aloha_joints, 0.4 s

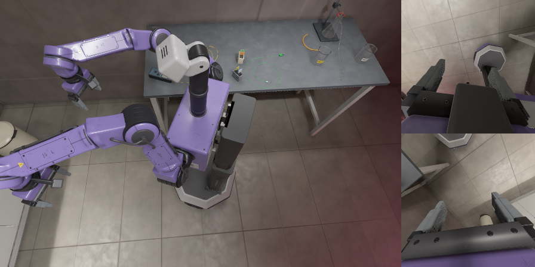R joints 139 -10 60 50 109 121 -171, 483 76 294, 0 0 -100, 0 100 0, 94. L joints 170 -11 -41 95 46 -102 -10, 401 429 296, 0 0 -100, 0 -100 0, 94. Torso joints 674. Base. Camera -77 404 998, 11 -41 -91, -95 -31 2
[2.959, -0.184, -0.715, 1.653, 0.810, -1.774, -0.172, 1.00, 2.430, -0.179, 1.045, 0.878, 1.895, 2.108, -2.976, 1.00, 0.674, 0.000, 0.000, 0.000]

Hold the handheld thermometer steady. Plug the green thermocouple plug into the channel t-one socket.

[2.959, -0.186, -0.713, 1.655, 0.811, -1.772, -0.170, 1.00, 2.431, -0.174, 1.046, 0.884, 1.896, 2.105, -2.974, 1.00, 0.674, 0.000, 0.000, -0.223]
